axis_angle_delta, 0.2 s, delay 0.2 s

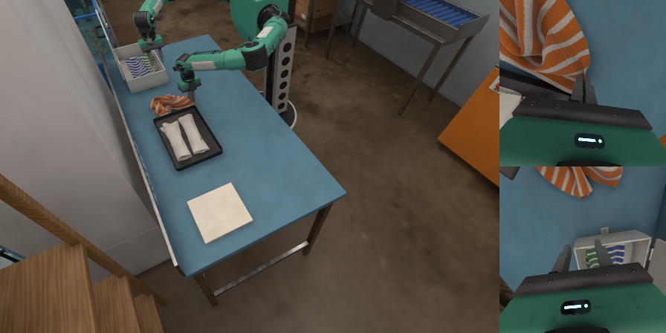R 681 39 165, 0 6 -100, 100 0 0, 46. L 591 251 34, 2 -1 -100, -99 -17 -2, 3. Base. Camera 865 1416 967, -28 -53 -80, -88 48 -1

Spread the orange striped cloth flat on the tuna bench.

right position: -3.0 -0.3 0.3; rotation: 1.00 0.00 0.00 9.7; gripper: 5.1
left position: -1.3 -0.4 5.3; rotation: 0.03 -0.99 -0.14 3.4; gripper: 0.5
base: 0.0 0.0 0.0
